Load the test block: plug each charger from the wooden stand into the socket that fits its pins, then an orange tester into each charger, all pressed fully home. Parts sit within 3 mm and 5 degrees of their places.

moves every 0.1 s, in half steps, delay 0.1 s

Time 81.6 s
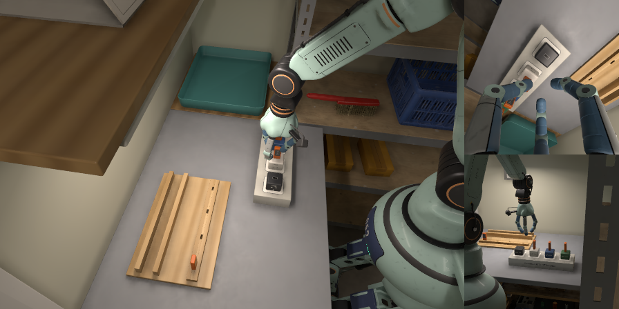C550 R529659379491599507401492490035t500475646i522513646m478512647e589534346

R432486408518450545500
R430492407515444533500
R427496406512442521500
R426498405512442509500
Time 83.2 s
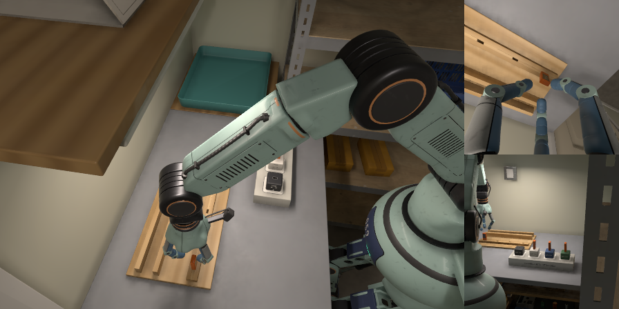C550 R480677317501600500484500401035t500475646i522513646m478513647e550562327

hold
hold
R501516502
R501534502498498501500
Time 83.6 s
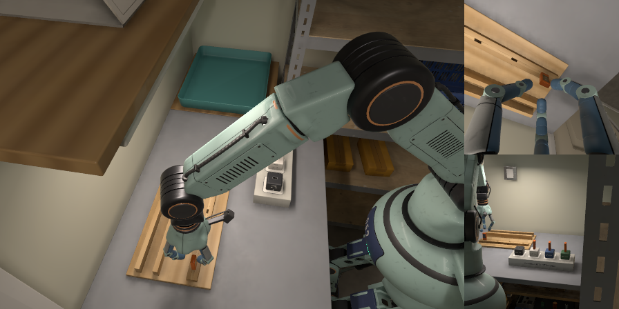C550 R480678317500600500484500401035t500475646i522513646m478513647e549563327

R503542501
R500540500
R500532500
R500522500
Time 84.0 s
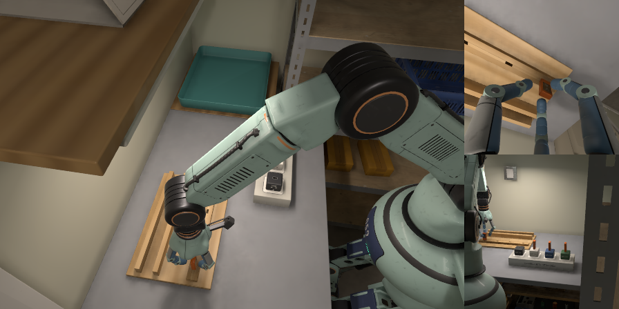C550 R481687317500600499485499401035t500475646i522513646m478513647e546566327

R500510500
hold
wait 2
Rt500511500i490494500m510494500
hold
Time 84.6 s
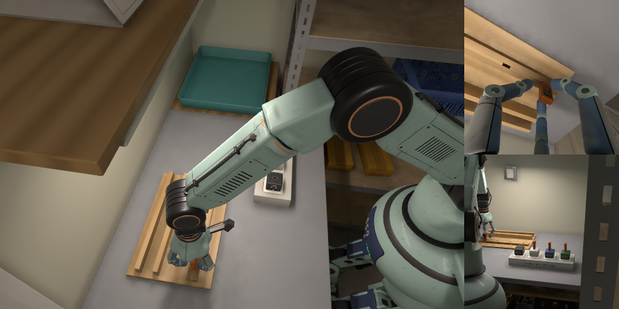C550 R481689317500600499485499401034t500475646i522513647m478513647e545568327

Rt500512500i489494500m511494500
Rt500503499i496497498m505497498
Rt500508496i489494494m511494494
Rt500512493i483491489m517490489
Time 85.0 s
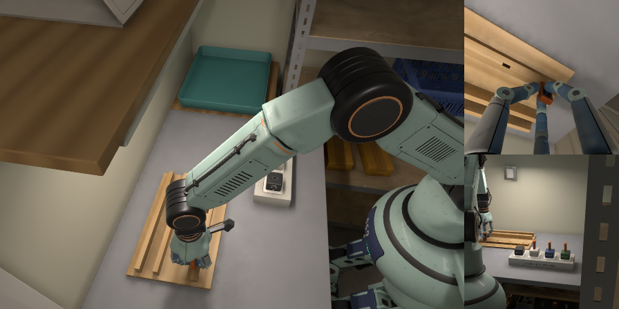C550 R481689317500600499485499401011t500487646i512507647m488507647e545568327

Rt500515492i479489486m520489486
Rt500513493i480490487m520490487
hold
hold
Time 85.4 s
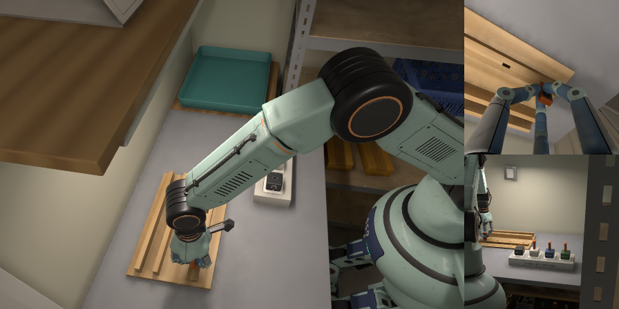C550 R481689317500600499485499401006t500490644i511505645m489504645e545568327

R500478500
R501452502501502502500m520491487
R508424505500512507500
R513402511498524515500
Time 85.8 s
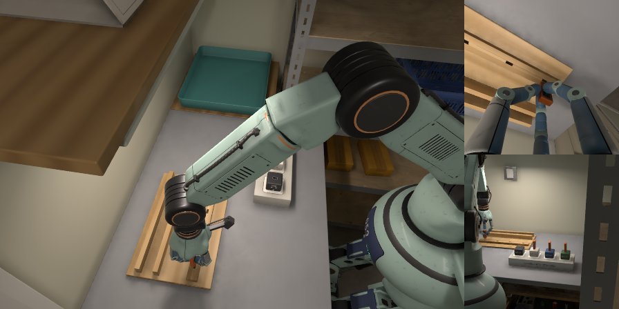C550 R480684317499600500484500401006t500490644i511505645m489504645e548565327

R525390522493536527500
R541396536491544536500
R560414553490548537500
R572436564487552533500
